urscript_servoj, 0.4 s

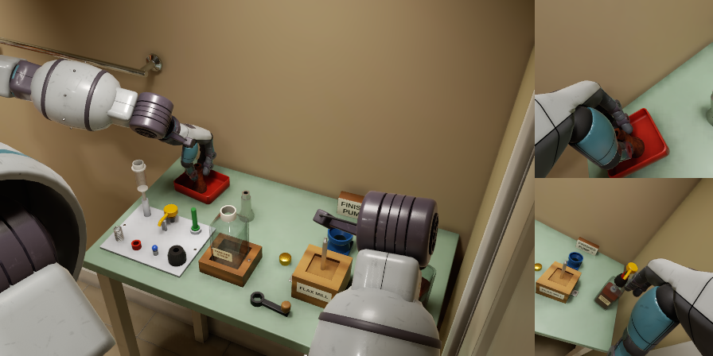R joints 5 48 29 131 53 -91 14, 484 -479 255, 0 0 -100, 100 0 0, 119, tips 21 -14 152, 30 130 154, 6 130 155. L joints 83 44 -94 105 34 -67 80, 706 137 67, -1 0 -100, -100 -7 1, 13, tips 22 -42 152, 34 -74 154, 9 -78 154. Torso joints 539. Camera -101 -635 918, 65 44 -62, 57 -82 0
servoj([0.0791, 0.8437, 0.5041, 2.2825, 0.9316, -1.5872, 0.2474]) # right
rq_move(0) # right
set_thumb([0.021, -0.014, 0.152]) # right
set_index([0.030, 0.130, 0.154]) # right
set_middle([0.006, 0.130, 0.155]) # right
servoj([1.4491, 0.7681, -1.6358, 1.8373, 0.5892, -1.1651, 1.3973]) # left
rq_move(226) # left
set_thumb([0.022, -0.042, 0.152]) # left
set_index([0.034, -0.074, 0.154]) # left
set_middle([0.009, -0.078, 0.154]) # left
set_torso([0.539])

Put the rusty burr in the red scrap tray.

servoj([1.4487, 0.7681, -1.6359, 1.8364, 0.5898, -1.1638, 1.3962]) # left
rq_move(217) # left
set_thumb([0.022, -0.039, 0.152]) # left
set_index([0.034, -0.078, 0.154]) # left
set_middle([0.009, -0.081, 0.154]) # left
